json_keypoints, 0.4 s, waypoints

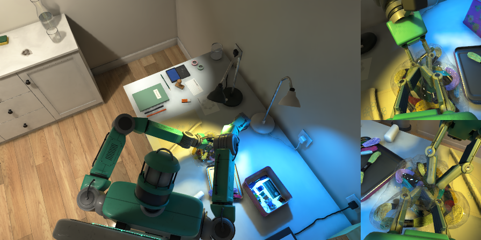R 522 -207 794, -58 54 -60, 68 73 1, 0. L 524 -185 834, 38 -64 -67, -86 -51 0, 3. Base. Camera -180 -210 2345, 47 14 -87, 22 -97 -4
{"right": {"points": [591.3, -272.1, 866.6, 514.7, -214.2, 794.0, 528.3, -199.5, 794.1]}, "left": {"points": [478.1, -109.1, 915.1, 513.7, -191.3, 834.4, 533.4, -179.6, 834.5]}, "base": [0.0, 0.0, 0.000]}

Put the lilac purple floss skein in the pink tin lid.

{"right": {"points": [587.3, -267.5, 868.4, 510.5, -211.4, 794.5, 523.9, -196.6, 794.5]}, "left": {"points": [478.1, -109.3, 914.9, 513.2, -191.9, 834.3, 534.2, -179.4, 834.4]}, "base": [0.1, -0.1, 0.000]}
